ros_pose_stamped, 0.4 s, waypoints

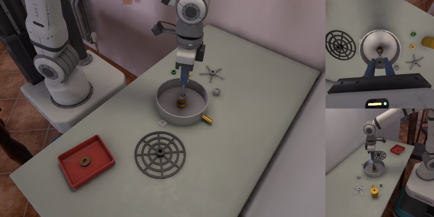R 450 208 142, 1 0 -100, -48 88 -1, 25. Camera 719 -205 604, -40 47 -79, 75 66 1
pose: {position: {x: 0.4496, y: 0.2076, z: 0.1417}, orientation: {x: -0.248, y: 0.969, z: -0.002, w: 0.002}}
gripper: {position: 0.0253}

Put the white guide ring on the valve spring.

pose: {position: {x: 0.4497, y: 0.2077, z: 0.1197}, orientation: {x: -0.248, y: 0.969, z: -0.003, w: 0.001}}
gripper: {position: 0.0175}
